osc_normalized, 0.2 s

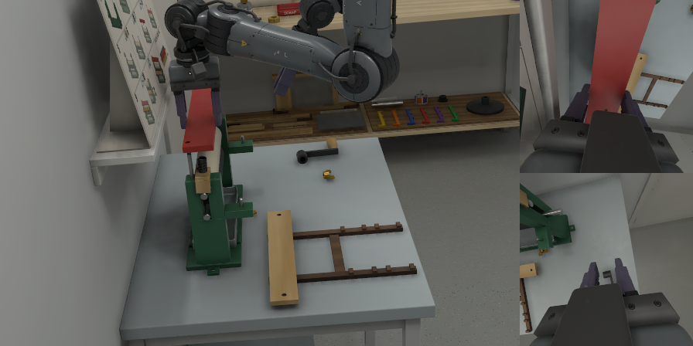R 193 -281 956, 47 0 -88, 0 -100 0, 32. L 357 79 1037, 0 0 -100, -100 -1 0, 58. Base. Camera 195 1562 1648, 3 -89 -45, -100 1 -9

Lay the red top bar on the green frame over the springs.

[0.000, 0.000, 0.000, 0.000, 0.000, 0.000, 0.32, -0.001, 0.000, -0.027, 0.000, 0.000, 0.000, -0.01, 0.000, 0.000, 0.000]
